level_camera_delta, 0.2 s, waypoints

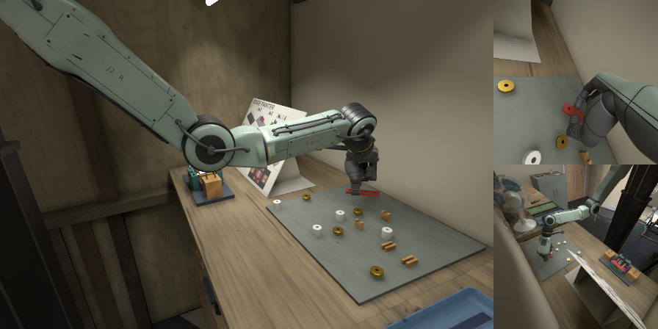R 299 395 733, 8 99 -8, 47 3 88, 6, tips 22 37 129, 25 70 131, 8 54 76, -14 51 68. Base. Camera 1277, -2 37 93, 100 7 0

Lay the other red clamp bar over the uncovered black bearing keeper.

R467491498500504501494t501512495i501490494m500500500r500500499 B500500500
